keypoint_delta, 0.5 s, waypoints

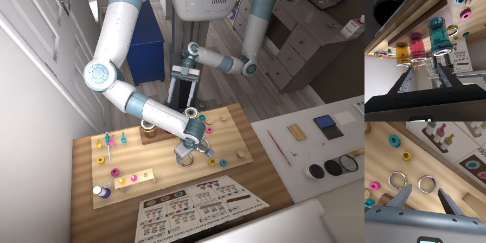R 64 754 248, 0 100 1, -74 1 -67, 88. L 18 629 460, -20 42 -89, 97 -3 -24, 82. Base. Camera 1656, 5 87 49, 100 -5 0

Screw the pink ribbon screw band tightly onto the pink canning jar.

R499505494494501505506500492 L450603500533477502527472471 B500499500
